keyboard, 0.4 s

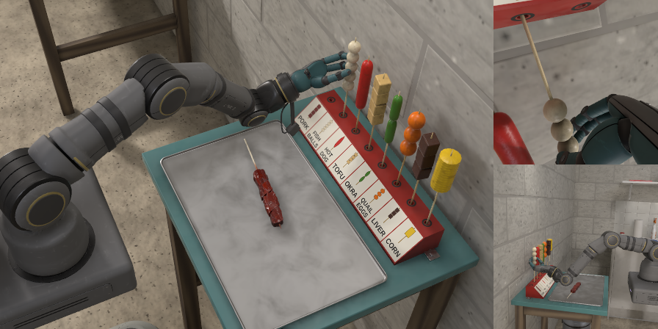R 203 905 1015, 80 -50 -33, 39 2 92, 19, tips 12 23 104, 20 53 105, 5 56 105. Base. Camera 1099, 0 77 64, 100 0 0

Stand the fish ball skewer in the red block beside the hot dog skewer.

> f3 s1 z3 thumb 0 -8 2 index 0 5 1 middle 0 3 1
